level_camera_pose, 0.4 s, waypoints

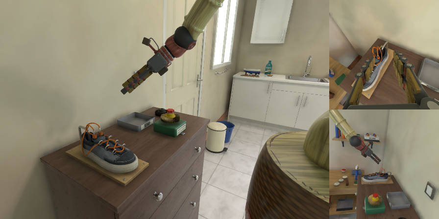R -139 152 679, -76 65 1, 1 1 100, 50. Base. Camera 440, 0 33 94, 100 -1 0
R465538420424565501501501600050 B500500500

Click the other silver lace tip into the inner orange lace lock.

done
